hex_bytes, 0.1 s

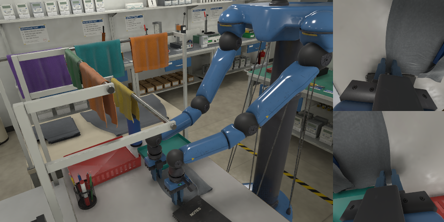R -90 821 925, 0 100 0, -86 0 -51, 19. L 6 821 772, 0 100 0, 86 0 51, 19. Base. Camera 834, -2 45 89, 100 5 0

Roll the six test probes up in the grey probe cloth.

8027EF800800800800D5B800800800800800800D5E800800800
